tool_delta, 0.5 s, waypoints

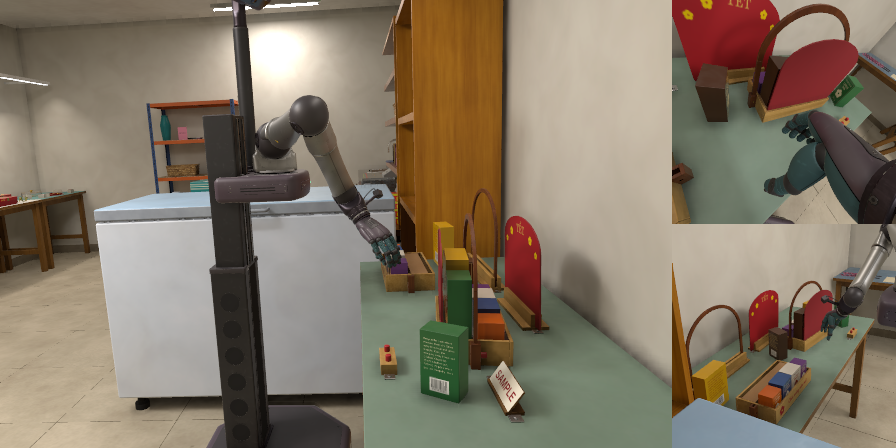R 138 364 1443, 22 96 15, 53 1 -85, 77, tips 15 1 124, 21 93 125, 4 93 125, -13 94 122, -27 91 108. Base. Camera 523, -1 17 99, 100 5 0

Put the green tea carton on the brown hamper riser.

R444595479489510530501t500500500i500500500m500500500r500500500l499503498 B500500500
